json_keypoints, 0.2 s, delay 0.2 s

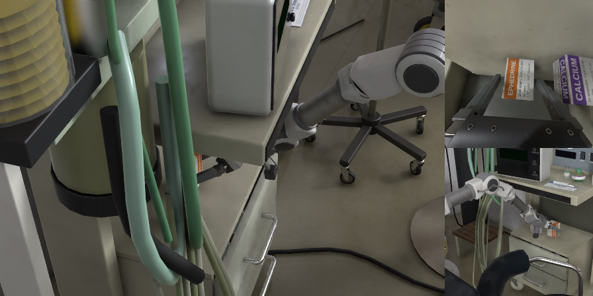R 589 555 49, 50 61 -62, -77 63 0, 80. Camera -512 873 1058, 73 -25 -64, -35 -94 -2
{"arm": {"points": [529.0, 482.1, 123.3, 627.7, 523.4, 49.5, 550.3, 586.8, 49.3]}}

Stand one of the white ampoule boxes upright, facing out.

{"arm": {"points": [539.0, 493.4, 120.1, 637.7, 534.9, 46.4, 560.3, 598.2, 46.3]}}
